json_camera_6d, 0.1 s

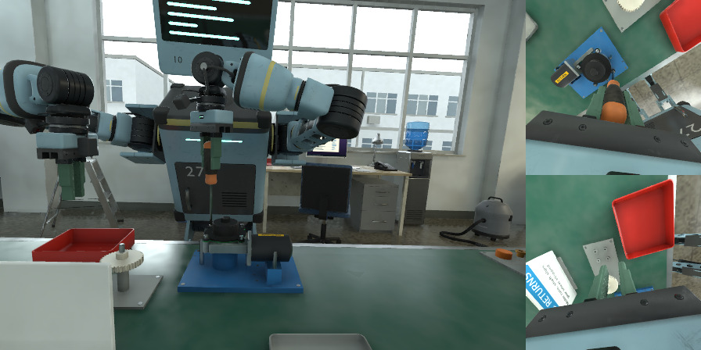R -389 36 546, -4 99 14, -3 -14 99, 19. L -123 -27 629, -3 99 15, -69 -13 71, 29. Base. Camera 318, 4 -99 -15
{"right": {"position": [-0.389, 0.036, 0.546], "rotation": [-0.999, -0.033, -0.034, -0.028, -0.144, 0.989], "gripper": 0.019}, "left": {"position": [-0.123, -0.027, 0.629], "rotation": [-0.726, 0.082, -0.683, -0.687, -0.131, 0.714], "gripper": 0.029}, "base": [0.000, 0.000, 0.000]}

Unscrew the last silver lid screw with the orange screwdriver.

{"right": {"position": [-0.389, 0.036, 0.546], "rotation": [-0.999, -0.033, -0.033, -0.028, -0.144, 0.989], "gripper": 0.019}, "left": {"position": [-0.123, -0.024, 0.629], "rotation": [-0.766, 0.074, -0.638, -0.642, -0.135, 0.755], "gripper": 0.000}, "base": [0.000, 0.000, 0.000]}
